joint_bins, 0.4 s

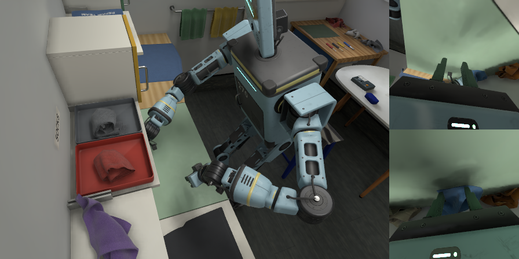R joints 80 2 -75 46 24 -45 52, 706 -23 17, 66 11 -74, -15 99 1, 48. L joints 95 66 -91 116 90 -48 -25, 453 220 136, 18 -51 -84, 94 33 0, 35. Torso joints 444. Base. Camera 697 667 1012, -30 -59 -75, -93 35 10

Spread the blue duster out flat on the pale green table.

127 128 128 128 126 129 129 83 128 128 128 128 128 128 128 81 128 128 128 128
